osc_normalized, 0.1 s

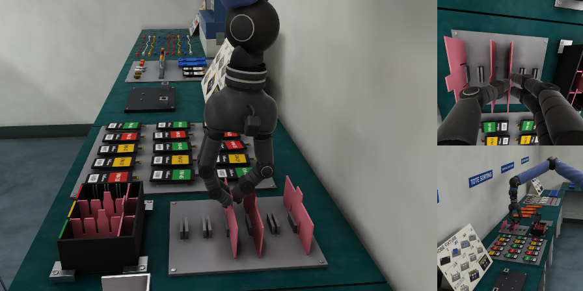R 724 -419 75, -10 2 -100, -98 18 10, 0, tips 0 -10 176, 15 9 177, -15 9 177. Camera 535 -1006 416, 25 89 -39, 96 -27 0

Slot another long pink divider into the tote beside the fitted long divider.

[-0.002, 0.002, 0.107, 0.000, 0.000, 0.000, 1.00, 0.000, 0.000, 0.000, 0.000, 0.000, 0.000, 0.000, 0.000, 0.000]
